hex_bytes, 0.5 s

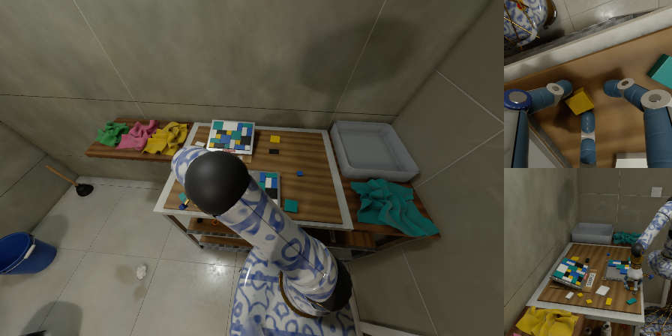R -209 676 334, 0 100 1, -59 -1 81, 41, tips 0 -29 147, 25 14 146, -25 14 146. Base. Head 6 53. Camera 703, 0 80 60, 100 0 0

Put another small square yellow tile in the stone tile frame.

800800800800800800EAB80085A7E77A97D27DF86E7BE7DD800800800800800
